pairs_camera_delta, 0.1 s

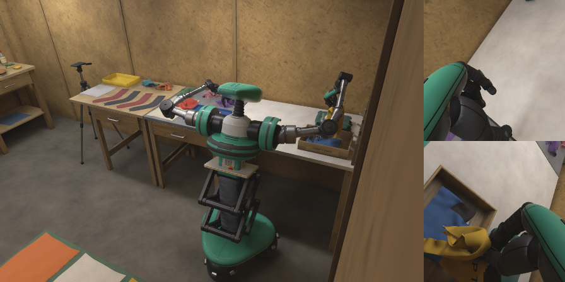R 750 -209 1929, 40 76 51, -76 -3 64, 0, tips 16 37 124, 20 52 126, 5 52 125, -13 47 122, -28 49 109. L 123 -269 2238, 20 79 58, -87 42 -27, 33, tips 15 -13 125, 15 -80 126, 6 -43 74, -10 -40 66, -22 -39 60. Base. Camera 1164, -5 -85 -53

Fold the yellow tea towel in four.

R: position x=+33 y=+21 z=-10 rotation rx=-0.9 ry=-2.7 rz=-4.2 grip=+1 thumb thumb_x=+3 thumb_y=+32 thumb_z=-15 index index_x=-1 index_y=-19 index_z=-8 middle middle_x=+0 middle_y=-10 middle_z=-5 ring ring_x=+0 ring_y=+0 ring_z=+0 little little_x=+0 little_y=+1 little_z=+0 | L: position x=+0 y=+0 z=+0 grip=+1 thumb thumb_x=+0 thumb_y=+0 thumb_z=+0 middle middle_x=+0 middle_y=+0 middle_z=+0 ring ring_x=+0 ring_y=+0 ring_z=+0 little little_x=+1 little_y=+0 little_z=+0 | base forward=+0 left=+0 turn_left=+0.0
